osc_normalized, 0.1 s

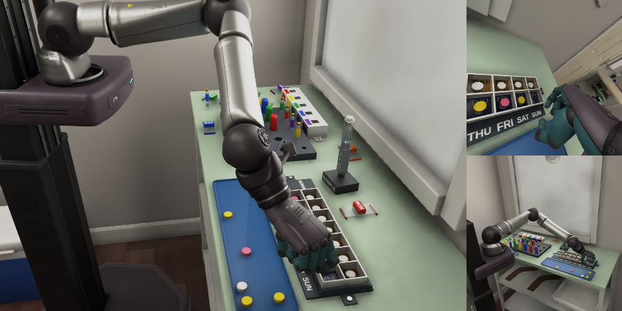R 573 -351 39, 1 -7 -100, 85 -52 4, 13, tips 17 27 107, 17 67 108, 6 44 74, -10 40 66, -22 39 59. Base. Camera 494 -868 571, -7 86 -51, 100 8 -1

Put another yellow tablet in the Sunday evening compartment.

[-0.056, -0.053, -0.063, 0.112, -0.072, 0.011, 0.73, 0.000, 0.000, 0.000, 0.000, 0.000, 0.000, 0.000, 0.000, 0.000, 0.000, 0.000, 0.000, 0.000, 0.000, 0.000, 0.000, 0.000, 0.000]
